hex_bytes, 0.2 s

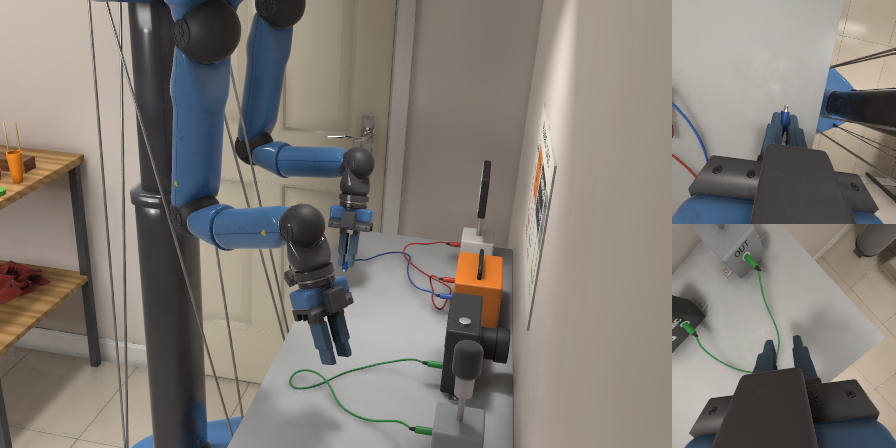R 26 687 1030, 28 92 -28, -72 1 -70, 26. L 52 734 1475, -8 94 -32, -97 0 23, 11. Base. Camera 812, 2 40 92, 100 -4 0

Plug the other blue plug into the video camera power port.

800800800800800800B8E9526D27989227B7540FFD800800800
